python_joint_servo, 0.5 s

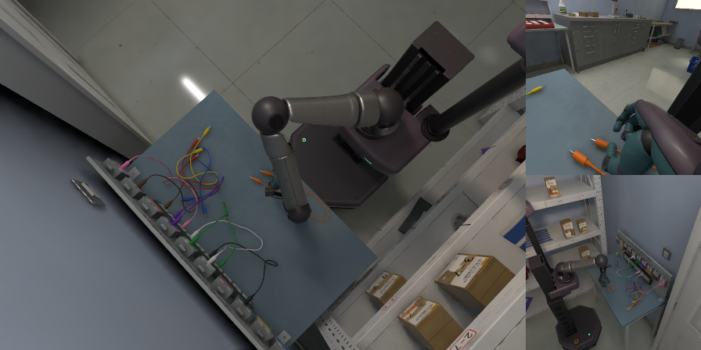R joints 33 73 49 110 98 -93 48, 395 -107 55, 26 -45 -86, -87 -49 0, 8, tips 17 30 106, 18 64 108, 6 43 74, -10 41 66, -21 39 60. Torso joints 747. Base. Camera 570 37 1497, -10 -11 -99, -74 68 0
arm.servo_j([0.584, 1.270, 0.863, 1.924, 1.712, -1.627, 0.846])
arm.gripper.move(0.008)
arm.move_thumb(0.017, 0.030, 0.106)
arm.move_index(0.018, 0.064, 0.108)
arm.move_middle(0.006, 0.043, 0.074)
arm.move_ring(-0.010, 0.041, 0.066)
arm.move_little(-0.021, 0.039, 0.060)
torso.move(0.747)
base.move(0.000, 0.000, 0.000)

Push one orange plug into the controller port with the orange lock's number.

arm.servo_j([0.569, 1.330, 0.836, 1.903, 1.696, -1.618, 0.892])
arm.move_index(0.017, 0.064, 0.108)
arm.move_little(-0.021, 0.039, 0.059)
